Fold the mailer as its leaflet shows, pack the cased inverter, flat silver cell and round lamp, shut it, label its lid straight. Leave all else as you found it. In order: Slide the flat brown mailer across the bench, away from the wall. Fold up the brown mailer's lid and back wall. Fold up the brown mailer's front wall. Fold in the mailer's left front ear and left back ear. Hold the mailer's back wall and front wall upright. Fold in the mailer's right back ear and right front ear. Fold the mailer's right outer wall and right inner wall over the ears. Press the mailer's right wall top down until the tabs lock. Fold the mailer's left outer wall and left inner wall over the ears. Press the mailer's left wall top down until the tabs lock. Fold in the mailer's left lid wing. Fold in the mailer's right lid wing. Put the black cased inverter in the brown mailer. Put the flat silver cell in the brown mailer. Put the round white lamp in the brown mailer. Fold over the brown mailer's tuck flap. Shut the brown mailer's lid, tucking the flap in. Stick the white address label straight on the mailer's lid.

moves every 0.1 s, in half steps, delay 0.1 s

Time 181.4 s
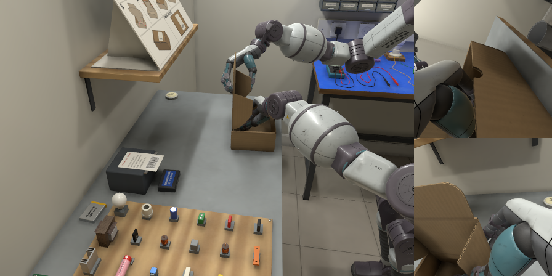C534 R530633536501570429401511510042t520527653i529588654m506590654e661631601 L533664519438575523487519403011t519457653i529428654m506424655e611626382

R481500470t504529492i500481495m501490497 Li503483504
R478500475t503521494 Lt504504501i503483504
R476500481t502514496i500485496m500492499 Li503484504
R478500487t501508498i500487497m500494499 Lt505504502
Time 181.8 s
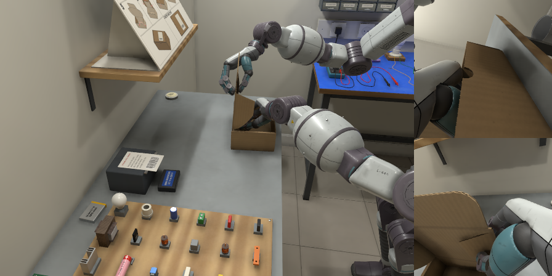C534 R526633530500571429401510510005t522551648i529574651m506579652e656632597 L533664519435572524486520403013t519457652i529423655m506425655e615629381

R480502490m500495500
R481502489t503511496i500487496m500495499 Lt506505502
R486504489t503514495i500486495m500495499 Li503489502
Rt504515495i500485495m500495499
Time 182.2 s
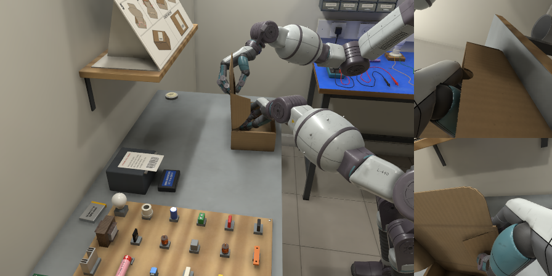C534 R524632529500571429401511510003t520550649i529572652m506574651e654631597 L533664519434572523487520403014t519458653i529422656m506425655e615629381

L498532503t507505501i504491501
Rt505516495i500485495m500495499 Li503493501
Rt505517495i500484495 Lt508505502i503494501
Ri500484494m500494498 Lt509504502i503495501
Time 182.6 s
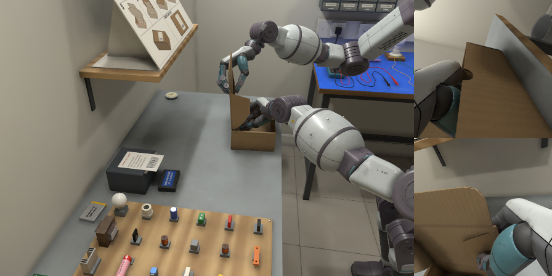C534 R523632529500571429401510510003t520549650i530571653m506573652e653631596 L533664519434572523487519403017t519459653i530420656m506425655e615629381

Li503496501
Rt504515495i499486495m500495498 Li502498500
R506508490t502506498i499494498m500498499 Lt510504501i502499500
R520510494t500500499i500501500m500501500 Li502500500
R525510501t500499500 Lt511504501i502501500
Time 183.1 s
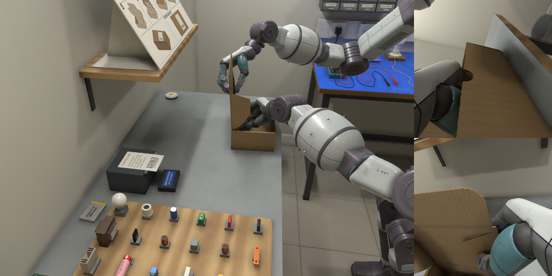C534 R524632529500571429401510510003t519549650i529571653m506573652e654631597 L533664519434572523487519403017t519459653i531419655m506425655e616629381

R519510511i501501500m500501500 Li501502500
R513510522t501500500i500501500 Li501503500
R511508532t501499500i500502500m500500499 Lt512504502i501505500
R506506541t501493500i500507500m500504499 Li501506500
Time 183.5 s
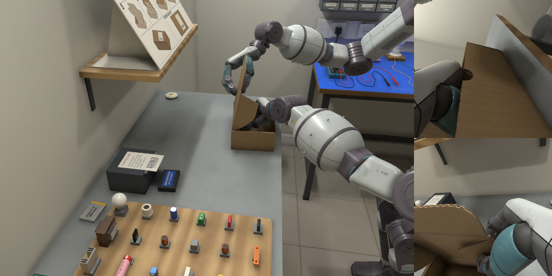C534 R529633531500571429401510510009t519546651i530573654m505578654e658632599 L533664519434571523487520403017t519459653i531419656m506425655e615629381

R500504547t502485501i500513500m500509499 Lt513504502i500506499
R494506545t502479502i500518500m501513500 Li500507498
R490506543501500498500t501484502i500513501m501513501 Lt514503501i500507498
R492504551t500492501i500506501m500506501 Li500508498
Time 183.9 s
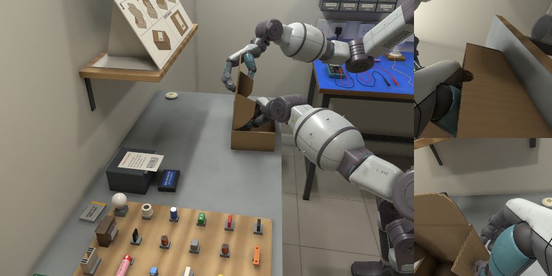C534 R530633540500570429401510510040t521529652i530589654m506590653e661629603 L534663519434571523487519403017t519460654i530421656m506425655e615629382

R497504563501500498500i500500501m500500501 Li500508498
R500504549 Lt515502500
Rm500498500 Lt516502500i500509497
R495504504m500499500 Lt516501500
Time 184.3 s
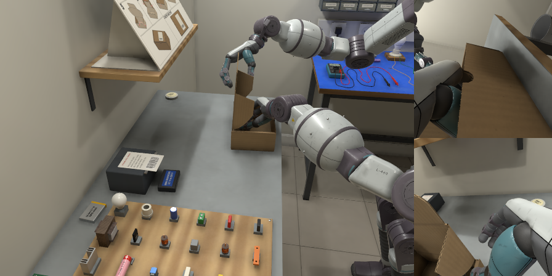C534 R530633550501571429401511510048t521524653i530592655m506592654e663627607 L534663520434572523486519403017t519461654i530422656m506425655e615629382

Li500509497
Lt517500501
Lt513502501i500505499
R496506502 Lt505498500i500503499m500501499
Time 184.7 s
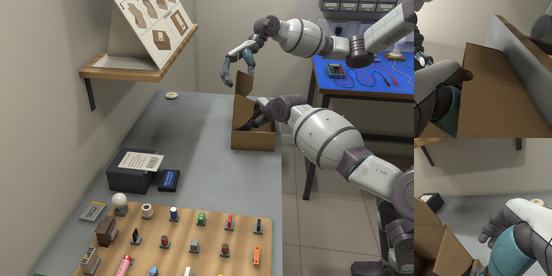C534 R530633550501571430401511510047t521524653i530592655m506592654e663627607 L533664519434571523486519403015t519460653i530425654m506425655e615629382

R493508503 Lt503494499i500504499m500502499
Li500503499
Lt503495499
Li501502500
